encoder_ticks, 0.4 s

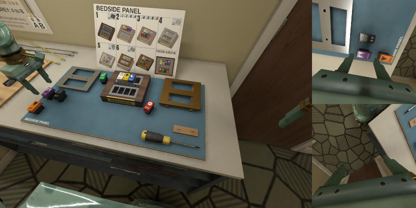R joints 129 75 -113 128 -115 109 -141, 378 -329 164, 0 1 -100, 40 92 1, 110. L joints 109 78 -109 81 124 -98 119, 453 557 80, -1 -1 -100, -100 5 1, 59. Torso joints 295. Base. Head 12 52. Camera 157 15 473, 60 13 -79, 21 -98 0
3517,2905,759,3501,735,3290,444,110,3292,2936,805,2970,3459,933,3405,59,295,0,0,2048,2183,2640

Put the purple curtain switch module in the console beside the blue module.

3517,2905,759,3501,735,3290,445,110,3262,2929,800,2964,3442,979,3403,59,295,0,0,2048,2183,2640
